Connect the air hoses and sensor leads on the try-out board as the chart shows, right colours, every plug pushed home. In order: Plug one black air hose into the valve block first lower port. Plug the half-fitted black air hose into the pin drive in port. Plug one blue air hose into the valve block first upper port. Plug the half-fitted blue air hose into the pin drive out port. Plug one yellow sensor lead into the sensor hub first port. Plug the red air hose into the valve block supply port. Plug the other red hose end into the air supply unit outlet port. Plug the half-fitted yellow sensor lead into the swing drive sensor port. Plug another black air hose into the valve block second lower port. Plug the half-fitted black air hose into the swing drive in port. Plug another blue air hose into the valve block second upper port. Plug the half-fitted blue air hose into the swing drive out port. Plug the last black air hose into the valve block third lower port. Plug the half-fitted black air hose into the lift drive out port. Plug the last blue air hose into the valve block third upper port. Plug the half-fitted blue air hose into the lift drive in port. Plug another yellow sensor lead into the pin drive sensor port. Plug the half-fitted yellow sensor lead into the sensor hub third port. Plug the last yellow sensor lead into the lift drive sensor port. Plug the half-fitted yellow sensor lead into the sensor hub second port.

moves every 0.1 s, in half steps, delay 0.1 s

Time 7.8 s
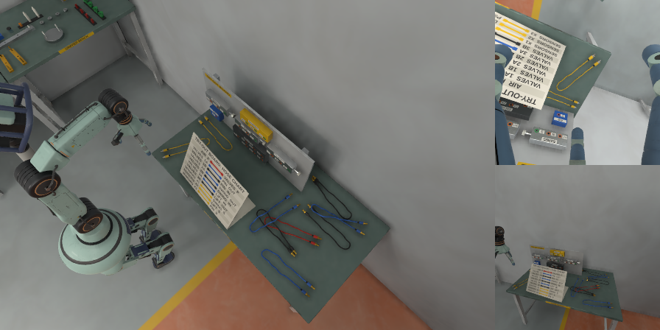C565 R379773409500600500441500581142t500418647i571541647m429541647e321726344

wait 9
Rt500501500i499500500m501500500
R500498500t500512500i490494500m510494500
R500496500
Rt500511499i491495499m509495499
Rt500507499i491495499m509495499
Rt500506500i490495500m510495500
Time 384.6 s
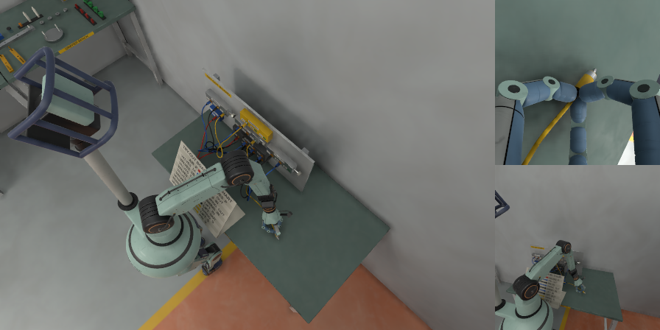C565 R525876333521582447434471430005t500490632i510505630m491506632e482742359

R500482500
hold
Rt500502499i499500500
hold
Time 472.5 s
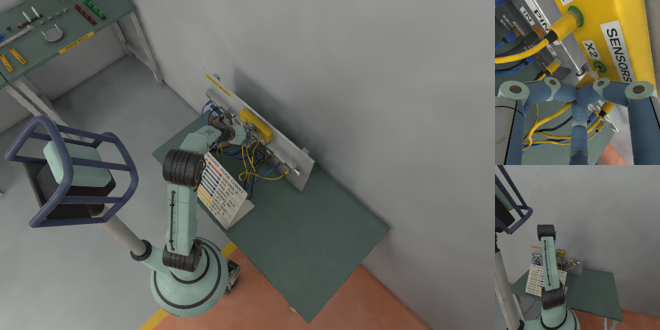C565 R494808430555575536582458462001t500491633i506503629m493507633e446704342

R505500506
R507500507501500498500
R509500508503498495500t500507496i497498499m509492493
R512500511504498493500t500508495i496498498m510492492
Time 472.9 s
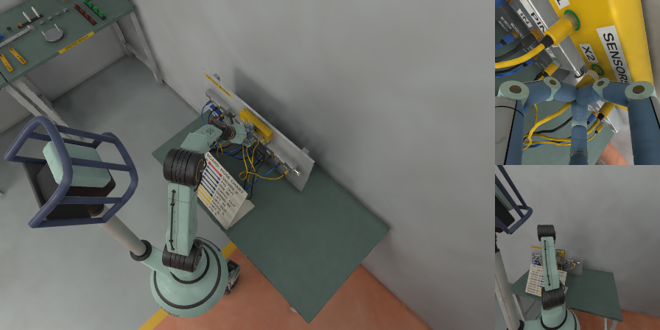C565 R495808431556575536582457461001t500491633i506503629m492507633e446704343

R514500512506498495500i495497497m511491491
R516500516t500509494i495497496m512491490
R519500515
R514502512501500498500
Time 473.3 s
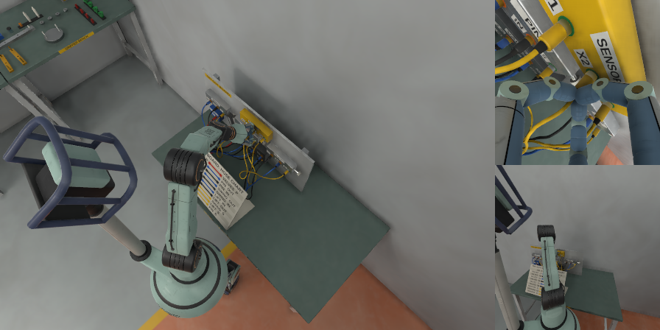C565 R496807433557572538581456461001t500490632i506503629m492506633e446705344

hold
hold
R505502506
R501500503
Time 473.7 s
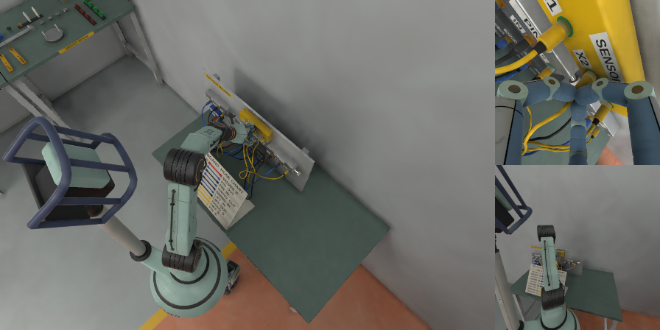C565 R496807433558572539581456461001t500490633i506503629m492506633e446705344

R498500499
R498500499
R498500499t500505496i499500499m507494493
Rt500496499i506504502m498499497
Rt500490500i510506504m491502499
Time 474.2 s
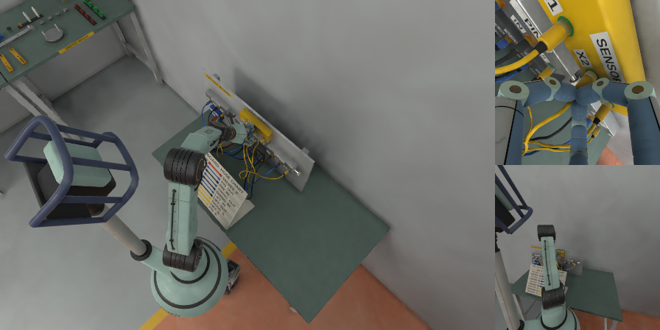C565 R496807432558572539581456460001t500491633i506503629m492507633e446704343

Rt500489501i510506504m490503500
Rt500492501i508505503m490504501
Rt500498500i504502501m496502501
hold
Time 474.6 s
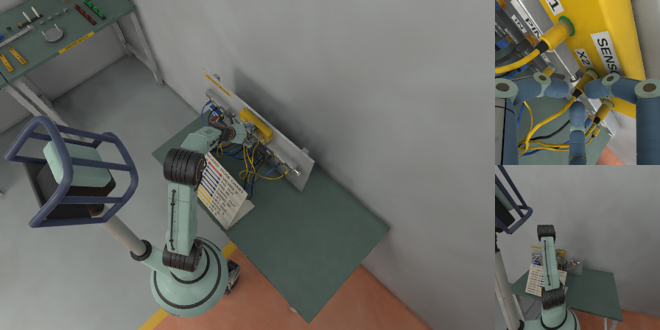C565 R495807432558572539581456460023t500480633i516509633m483510633e446704343

Rm501500500
R497494498
R493488496
R487478494
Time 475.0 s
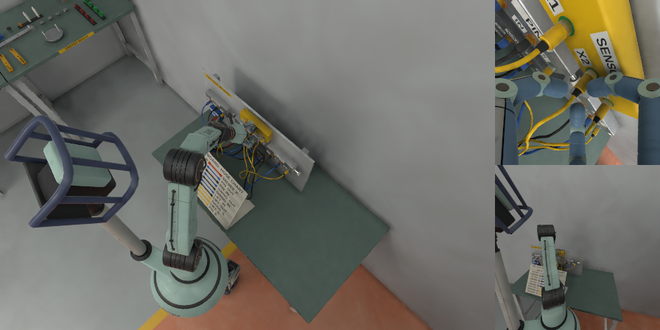C565 R495806432558572539581456461023t500481633i517510633m483510633e446704342

R484472492
R482470490
R482470490
R488482492
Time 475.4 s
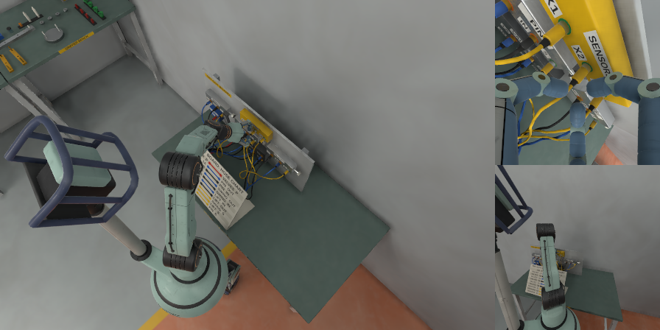C565 R491799430558572539581456460023t500481633i517510633m483510633e443701337

R497494498
hold
hold
R497484486t500494500i505503500m495503500
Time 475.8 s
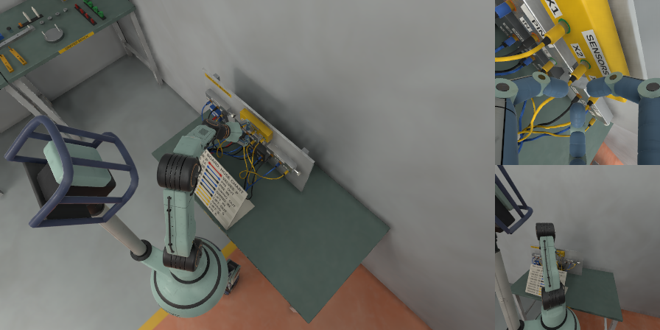C565 R491799430558572539581456461023t500481633i517510633m483510633e443700337

R497468469500502500500t500486503i515509506m485509506
R499452448499504497500t500483510i519511513m481511513
R502448436499506497500t500483511
R509450422498508499500t500490508i508505506
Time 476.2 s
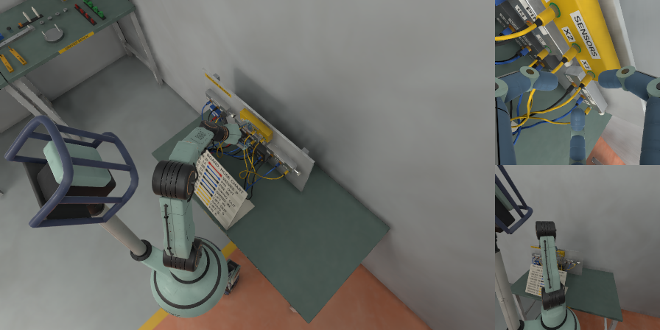C565 R491788418560571537579455458065t500461643i536521645m464521645e441695325

R520458414497510498500t500495504
R532466410497512498500m499500500
R539476410496514499500
R543482411496516499500t500499500
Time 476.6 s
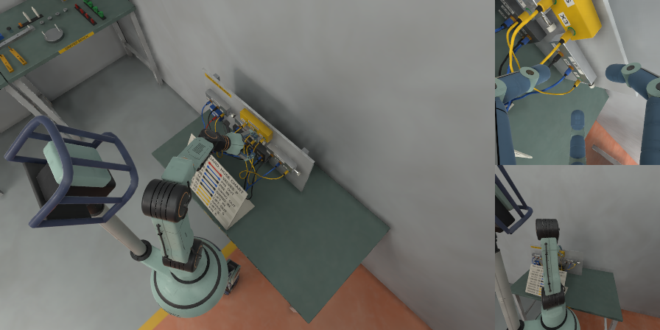C565 R497782400563571531575454453069t500458646i537521645m463521646e439690309

R547486413497518498500t500499500
R550490413497520498500
R548490414497520498500
R548490412495520497500
